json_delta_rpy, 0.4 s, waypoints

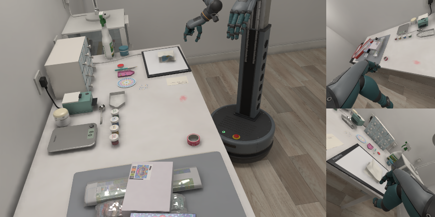R 206 -249 840, 1 -22 -98, 66 -73 17, 29, tips 15 17 124, 15 77 126, 7 44 74, -10 41 66, -21 39 60. L 478 150 1049, 0 0 -100, -100 0 0, 96, tips 15 12 123, 21 -106 124, 4 -106 125, -13 -107 122, -28 -104 102. Camera 1471 609 1459, -61 -54 -58, -61 78 -9

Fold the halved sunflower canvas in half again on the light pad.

{"right": {"position": {"x": 30.1, "y": -36.6, "z": -10.6}, "rotation": {"roll": 2.6, "pitch": 2.8, "yaw": 3.1}, "grip": 0.22, "thumb": {"thumb_x": 0.1, "thumb_y": 6.4, "thumb_z": 0.0}, "index": {"index_x": 0.0, "index_y": -5.7, "index_z": -0.2}, "middle": {"middle_x": -1.0, "middle_y": 0.0, "middle_z": 0.0}, "ring": {"ring_x": 0.0, "ring_y": 0.0, "ring_z": -1.0}, "little": {"little_x": 0.0, "little_y": 1.0, "little_z": 0.0}}, "left": {"position": {"x": -0.3, "y": 0.4, "z": 0.0}, "rotation": {"roll": -0.1, "pitch": 0.0, "yaw": 0.0}}}
